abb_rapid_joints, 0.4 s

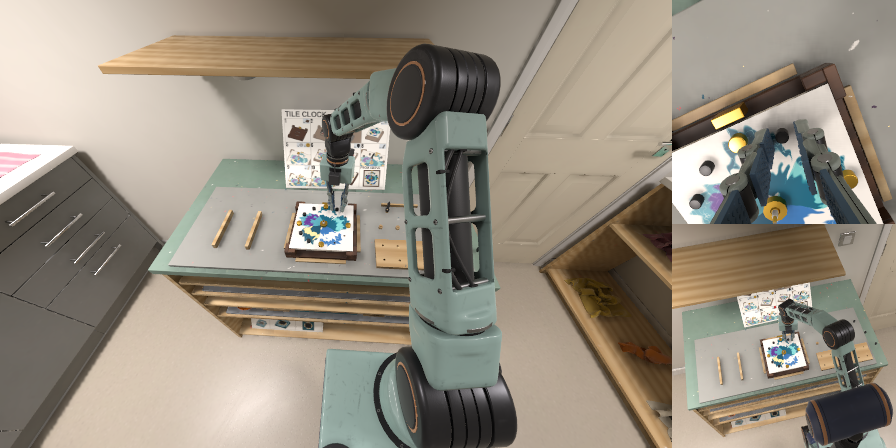R joints -7 40 16 87 -13 56 36, 559 170 937, 0 -1 -100, -16 -99 1, 24. Torso joints 358. Base. Camera -2 140 1491, 65 4 -76, 6 -100 0
MoveAbsJ [-7.0,39.7,16.0,86.7,-12.6,55.6,35.8], vmax, fine, tool0;
g_MoveTo 23.5;
Set_torso [358.3];
Set_base [0.0,0.0,0.0];

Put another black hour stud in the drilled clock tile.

MoveAbsJ [1.5,36.5,15.6,88.2,-11.2,57.0,26.5], vmax, fine, tool0;
g_MoveTo 26.5;
Set_base [0.1,-0.1,0.0];
